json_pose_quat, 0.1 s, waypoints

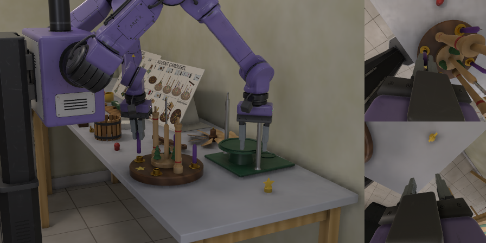R 499 -360 172, 0 0 -100, 79 -62 0, 52. L 296 26 123, 11 13 -98, 78 -62 1, 12. Base. Camera -245 -1464 591, 41 87 -26, 90 -43 0
{"right": {"position": [0.499, -0.360, 0.172], "rotation": [0.000, 0.900, 0.437, 0.001], "gripper": 0.052}, "left": {"position": [0.296, 0.026, 0.123], "rotation": [0.036, -0.897, -0.434, -0.081], "gripper": 0.012}, "base": [0.000, 0.000, 0.000]}

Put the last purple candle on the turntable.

{"left": {"position": [0.297, 0.026, 0.110], "gripper": 0.000}, "base": [0.000, 0.000, 0.001]}
